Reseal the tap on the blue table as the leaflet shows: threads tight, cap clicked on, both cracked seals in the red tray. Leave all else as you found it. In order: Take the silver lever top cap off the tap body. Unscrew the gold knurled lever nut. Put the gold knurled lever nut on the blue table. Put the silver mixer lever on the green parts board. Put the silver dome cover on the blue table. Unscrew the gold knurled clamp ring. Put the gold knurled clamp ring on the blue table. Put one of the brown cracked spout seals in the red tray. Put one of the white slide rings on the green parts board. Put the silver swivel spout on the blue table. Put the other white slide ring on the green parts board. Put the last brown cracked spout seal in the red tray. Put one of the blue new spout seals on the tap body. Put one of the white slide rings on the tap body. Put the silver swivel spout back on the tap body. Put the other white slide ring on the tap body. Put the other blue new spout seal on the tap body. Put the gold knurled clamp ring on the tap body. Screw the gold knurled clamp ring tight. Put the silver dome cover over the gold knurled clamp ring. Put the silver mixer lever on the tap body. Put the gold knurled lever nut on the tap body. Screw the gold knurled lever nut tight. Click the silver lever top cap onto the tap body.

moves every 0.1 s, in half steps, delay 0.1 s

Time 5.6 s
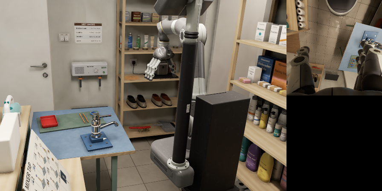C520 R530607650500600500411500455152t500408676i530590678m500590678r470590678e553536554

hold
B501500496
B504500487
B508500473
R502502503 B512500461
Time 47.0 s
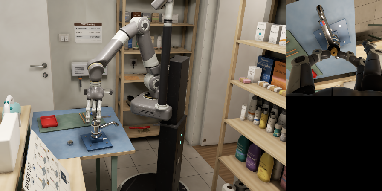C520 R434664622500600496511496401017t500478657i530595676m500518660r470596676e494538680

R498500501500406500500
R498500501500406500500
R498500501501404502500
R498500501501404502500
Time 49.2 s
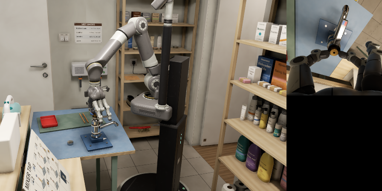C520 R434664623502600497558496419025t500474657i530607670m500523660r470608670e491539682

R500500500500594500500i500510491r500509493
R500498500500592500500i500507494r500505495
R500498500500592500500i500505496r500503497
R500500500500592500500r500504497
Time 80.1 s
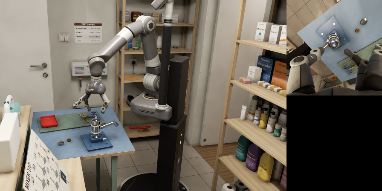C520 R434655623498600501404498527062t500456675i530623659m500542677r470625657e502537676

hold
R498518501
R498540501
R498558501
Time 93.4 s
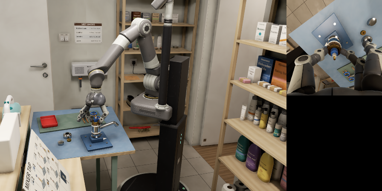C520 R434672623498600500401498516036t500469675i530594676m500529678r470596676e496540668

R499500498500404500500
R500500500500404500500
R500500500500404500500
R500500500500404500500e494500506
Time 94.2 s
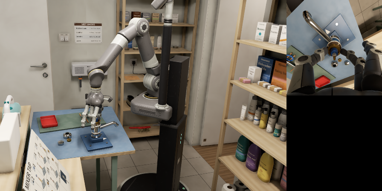C520 R434672623499600498478498402036t500469675i530594676m500529678r470596676e492540673

R500500500500404500500
R500500500500404500500
R500500500500404500500
R500500500500402500500
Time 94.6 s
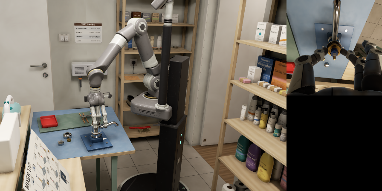C520 R434672623501600498551498414036t500469675i530594676m500529678r470596676e490540675

R500500500500400500500e493502504
R500500500500398500500
R500500500500404500500
R500500500500438500500
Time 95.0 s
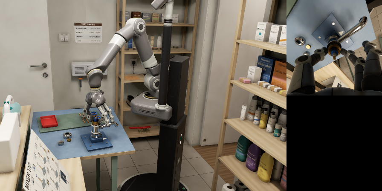C520 R434672623502600499597498475036t500469675i530594676m500529678r470596676e488541677

hold
R500500500500498500500
hold
Rt500514496m500477493
R500500500500498500500t500505499m500491498
R500500500500496500500t500499500m500501500
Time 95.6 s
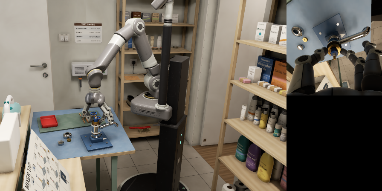C520 R434672623502600499600498493036t500469675i530594676m500529678r470596676e486541678

R500500500500496500500t500498500m500502500
R500500500500500500500t500497500m500503500
R500500500500538500500t500497500
R500500500500580500500t500497500m500502500
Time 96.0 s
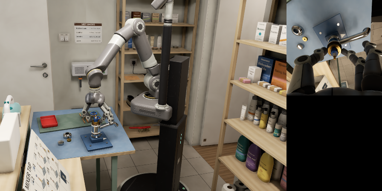C520 R434672623502600500600498495042t500467676i530594676m500532678r470596676e486541678

R501500502500598500500i500510495r500510495
R501500502500598500500i500517491r500516491
R500500500500598500500i500517491m500501500r500517490
R500500500500598500500i500516489r500516489
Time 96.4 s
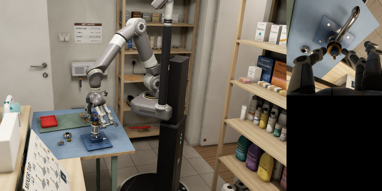C520 R434672623501600498574498432046t500464676i530602673m500534678r470603672e489540676

R501500502500598500500i500514490r500513491
R501500502500598500500i500511491r500510492
R500498500500596500500r500506495
R500498500500596500500i500504497r500502498
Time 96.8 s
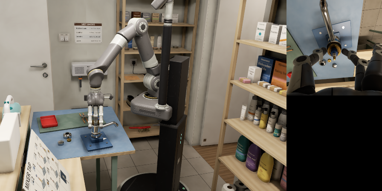C520 R434672623500600498505498400047t500464676i530621660m500534678r470622659e491540674

R502500499500596500500r500505496e514500485
R502500499500598500500
R500500500500598500500
R500500500500596500500r500501499
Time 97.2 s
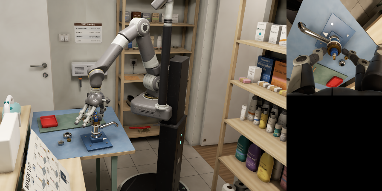C520 R434672623499600499435498424047t500464676i530625657m500534678r470624658e494540671

R500500500498596501500
R500500500498598501500
R501500502500598500500
R500500500500596500500
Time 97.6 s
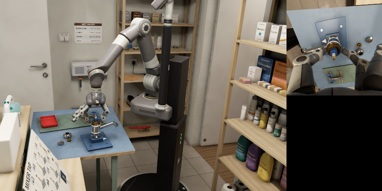C520 R434672623498600499400498491047t500464676i530625657m500534678r470625657e495540669

R502500499500596500500
R502500499500598500500
R500500500500600500500e510502481
R500500500500602500500
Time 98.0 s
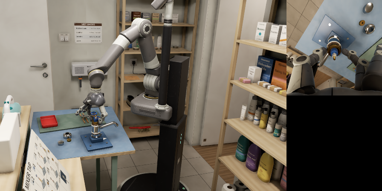C520 R434672623499600501422498562047t500464676i530625657m500534678r470625657e497540667

R502500499500602500500
R500500500500600500500
R498500501500602500500
R498500501500602500500t500503500m500496500
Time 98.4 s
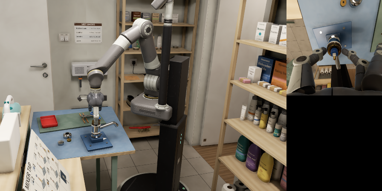C520 R434672622500600502490498599047t500464676i530625657m500534678r470625657e499541663

R500500500500604500500t500505500m500495500
R500500500500600500500m500495500
R500500500500562500500t500505500m500499500
Rt500501500m500498499
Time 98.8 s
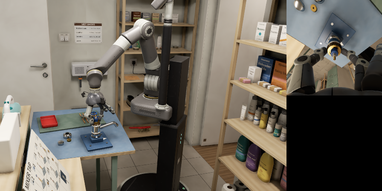C520 R434672623501600501565498576041t500467676i530625657m500531678r470625657e500541660

R500500500500498500500t500506499i500498502m500488497r500497502
R500500500500490500500t500512496i500494505m500478493r500494505
R500500500500454500500t500518494i500493506m500471489r500493506
R500500500501414502500i500492506r500492506
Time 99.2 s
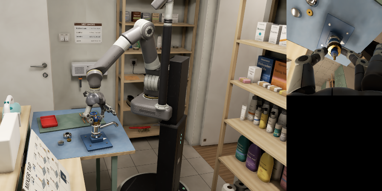C520 R434672623501600501569498573038t500469676i530623659m500530678r470622659e500541660

R500498500501396502500t500518495i500492506m500471490r500492506e497496511
R500498500500394500500i500492506r500492506
R500498500500396500500i500492505r500492505
R501498502500398500500i500492505r500492505
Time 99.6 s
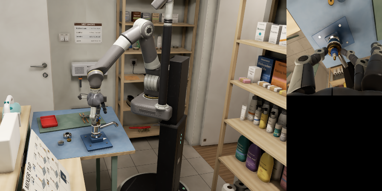C520 R434672622500600502502498600036t500470675i530613666m500529678r470613666e499541662

R500498500500398500500t500517494i500492505r500492505
R498500501500400500500i500492505r500492505
R498498501500402500500i500492504r500492505
R500498500500402500500
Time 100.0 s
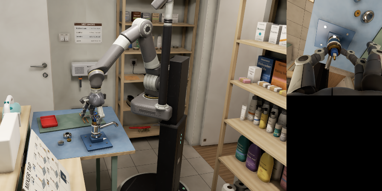C520 R434672623498600501430498571036t500469676i530604672m500529678r470604672e497540666

R500500500500402500500
R500498500500404500500t500518494i500496502r500499500
R498498501500404500500
R498500501500404500500
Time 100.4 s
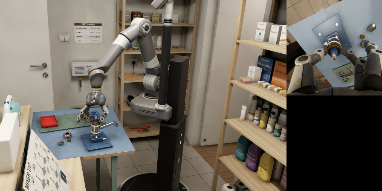C520 R434672623498600500400498503036t500469675i530598675m500529678r470598676e496540669

R500498500500404500500r500498501
R500498500500404500500e496502505
R500500500500404500500
R500498500500404500500
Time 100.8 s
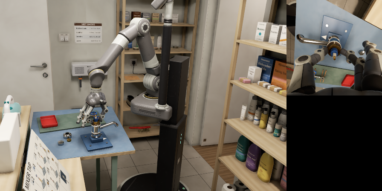C520 R434672623498600498425498433036t500469675i530595677m500529678r470597676e494539672

R499498498500404500500
R499500498500402500500
R500498500500402500500
R500498500500404500500
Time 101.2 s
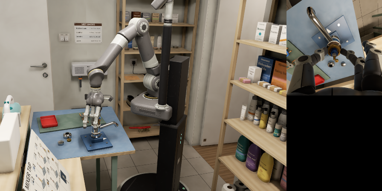C520 R434672623500600498492498400036t500469675i530595677m500528678r470596676e492540674

R500500500500404500500
R500498500500404500500
R500498500500402500500
R500500500501400502500
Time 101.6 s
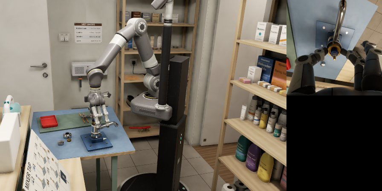C520 R434672623501600498562498422036t500469675i530595677m500529678r470596676e489540676

R500498500501398502500e493502504
R500498500500408500500
R500500500500448500500
R500498500500486500500
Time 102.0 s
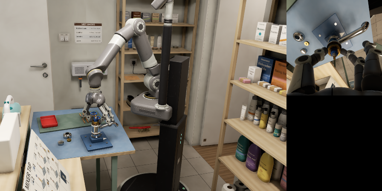C520 R434672623502600500599498487036t500469675i530595677m500529678r470596676e487541678

hold
hold
hold
hold
hold
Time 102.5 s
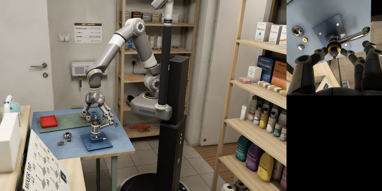C520 R434672623502600500600498493036t500469675i530595677m500529678r470596676e486541678

hold
R500498500500498500500t500513496m500480493
R500498500500496500500t500504499m500494499
R500498500500494500500t500499500m500501500
R500498500500502500500t500498500m500502500
R500498500500542500500t500497500m500503500
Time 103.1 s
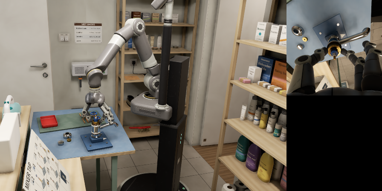C520 R434672623502600500600498496039t500468676i530595677m500530678r470596676e486541678

R500498500500584500500t500496500m500503500
R501500502500598500500
R501500502500598500500t500498500i500505497m500502500r500505497
R500500500500598500500i500517491r500516491
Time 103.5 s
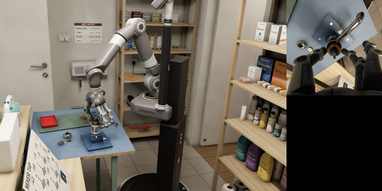C520 R434672623502600499584498446046t500465676i530595677m500534679r470596676e488540677

R500500500500598500500i500519489r500520487
R501500502500598500500i500518488r500518488
R501500502500598500500i500513490r500514489
R500500500500596500500i500511491r500509493
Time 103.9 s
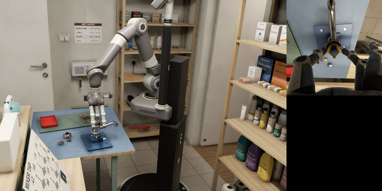C520 R434672623500600498523498403047t500464676i530613666m500535679r470614665e491540675

R502500499500596500500r500507495e514498485
R500500500500598500500i500504496
R500500500500598500500i500502498
R501500502500598500500
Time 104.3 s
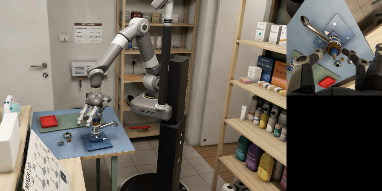C520 R434672623499600498449498414047t500464676i530623658m500535679r470624657e493540672

R501500502500596500500
R502500499500596500500i500501500
R502500499500596500500
R500500500500598500500
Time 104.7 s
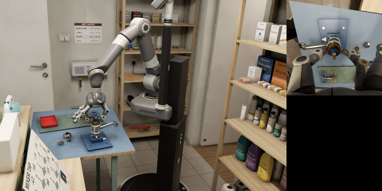C520 R434672623498600500404498474047t500464676i530625657m500535679r470624657e495540670

R500500500500598500500
R500500500500596500500
R500500500500598500500
R500500500500600500500e513502481
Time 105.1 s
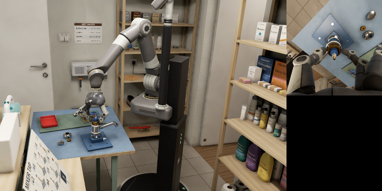C520 R434672623499600501412499548047t500464676i530625657m500535679r470624657e496540668

R500500500500602500500
R502500499500602500500
R500500500501602502500
R500500500500600500500
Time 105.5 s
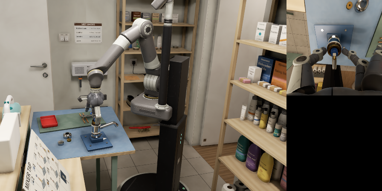C520 R434672623500600501473499596047t500464676i530625657m500535679r470624657e498540664

R500500500500600500500t500504500m500495499
R500500500500602500500t500505500m500494499
R500500500500598500500m500494500
R500500500500560500500t500505500m500495500
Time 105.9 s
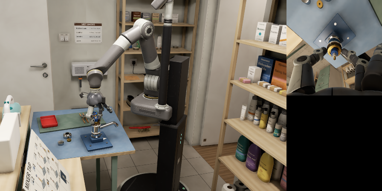C520 R434672623501600501550498587042t500466676i530625657m500532678r470624657e500541661

Rt500502499m500496499
R500500500500498500500t500509497i500497503m500485495r500497502
R500500500500490500500t500516495i500493506m500475491r500493506
R500500500500454500500t500518494i500491508m500472489r500493506
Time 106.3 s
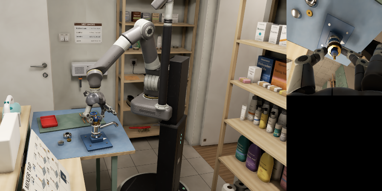C520 R434672623501600501571498571039t500468676i530624657m500530678r470624658e501541660

R500498500500414500500t500518495i500492507m500472490r500492506
R500498500500396500500i500492506r500492506
R500498500500394500500i500492506r500492506
R500498500500396500500i500494504r500492505
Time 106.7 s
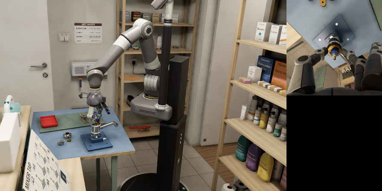C520 R434672623501600502522498597037t500469675i530614666m500529677r470614665e499541662

R500498500500398500500i500494504r500492505
R498498501500398500500i500497502r500493504e500496512
R498498501498398501500i500497502r500493504
R500498500500400500500
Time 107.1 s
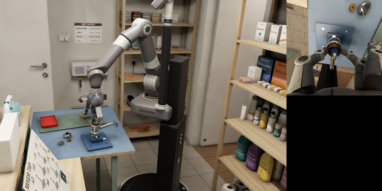C520 R434672623499600502445498583037t500469675i530607671m500529678r470605671e498540665

R498498501500404500500r500495503
R498498501500404500500
R500498500500404500500
R500498500500404500500
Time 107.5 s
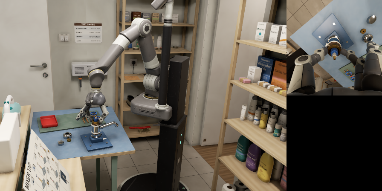C520 R434672623498600500402498522037t500469675i530606672m500529678r470599675e496540668

R499498498500404500500
R497498499500404500500
R498498501500404500500
R500498500500404500500
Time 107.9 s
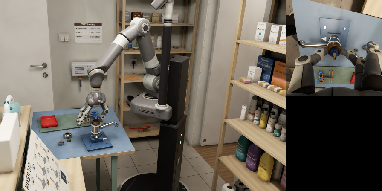C520 R434672623499600499414498449037t500469676i530606672m500529677r470599675e494540671

R499498498500404500500
R499498498500402500500
R500498500498404501500e496500505
R500498500498404501500
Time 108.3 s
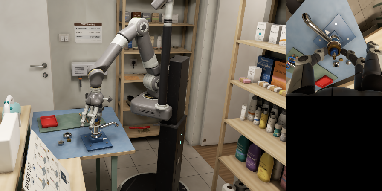C520 R434672623499600499473499404037t500469676i530606672m500529678r470599675e492540674

R500498500500404500500
R500498500500404500500
R500498500500402500500
R500498500500400500500
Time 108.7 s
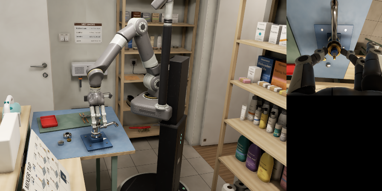C520 R434672623501600498546498411037t500469676i530606672m500529678r470599675e490540675

R500498500500400500500
R500498500500400500500
R500498500500410500500
R500498500500448500500
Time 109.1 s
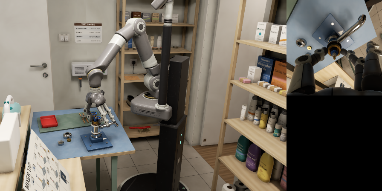C520 R434672623501600499595498470037t500469676i530606672m500529678r470599675e487541678

R500498500500484500500
hold
hold
R500498500500498500500t500513496m500480494
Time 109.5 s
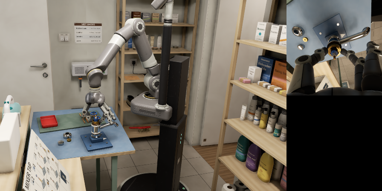C520 R434672623502600500600498493037t500469676i530606672m500529678r470599675e486541678

R500498500500496500500t500504499m500494499
R500498500500496500500t500499500m500501500
R500498500500504500500t500498500m500502500
R500500500500542500500t500496500m500503500
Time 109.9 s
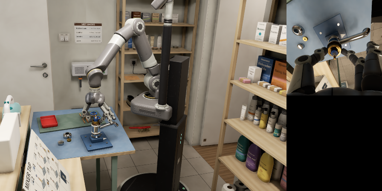C520 R434672623501600500600499495040t500468676i530606672m500531678r470599675e486541678

R501500502500582500500
R503500501500598500500e515498487
R501500502500600500500t500498500i500507495r500510494
R500500500500598500500i500510493r500515491
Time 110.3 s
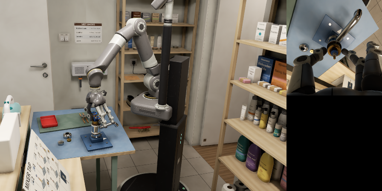C520 R434672623501600499578498438046t500465676i530606672m500534678r470599675e488540677

R500500500500598500500i500514489m500501500r500515490
R501500502500598500500i500511492r500513490
R501500502500596500500i500509492r500511491
R500500500500596500500i500506495r500510492
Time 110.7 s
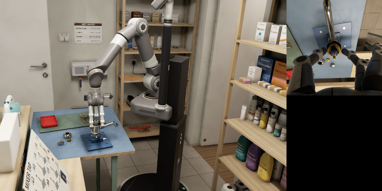C520 R434672623500600498513498401047t500464676i530620661m500534678r470616664e491540675

R500500500500598500500
R502498499500598500500i500502498
R502498499500596500500r500502499e514498485
R500500500500596500500
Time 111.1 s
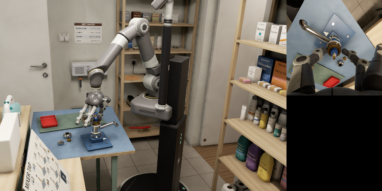C520 R434672623499600499441499420047t500464676i530624658m500534678r470624658e493540673

R500500500498598501500
R501500502498598501500
R501500502500596500500r500501499
R500500500500596500500
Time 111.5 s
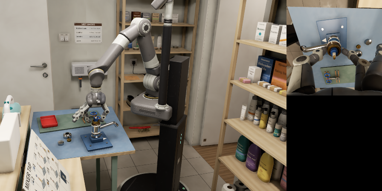C520 R434672623498600499401498483047t500464676i530624657m500534678r470623658e495539670

R499500498500596500500
R502500499500598500500
R502500499500598500500
R500500500500600500500
